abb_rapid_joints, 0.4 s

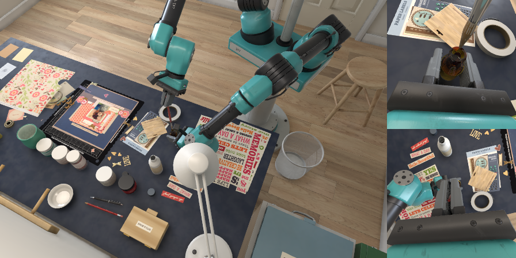R joints -14 46 75 143 -33 25, 775 -19 289, 57 10 -82, 17 -99 0, 4. L joints -3 72 61 63 49 59, 773 -21 41, 20 -89 -42, -98 -22 -1, 32. Camera 1095 468 1030, -35 -39 -85, -71 71 -3
T_ROB_R: MoveAbsJ [-14.1,46.1,74.6,143.5,-32.6,24.5], vmax, fine, tool0;
T_ROB_R: g_MoveTo 3.7;
T_ROB_L: MoveAbsJ [-3.4,72.0,60.8,62.7,49.4,59.0], vmax, fine, tool0;
T_ROB_L: g_MoveTo 32.0;

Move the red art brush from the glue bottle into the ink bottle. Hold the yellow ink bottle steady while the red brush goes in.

T_ROB_R: MoveAbsJ [-13.8,47.1,75.8,141.5,-30.7,26.6], vmax, fine, tool0;
T_ROB_R: g_MoveTo 0.0;
T_ROB_L: g_MoveTo 0.0;
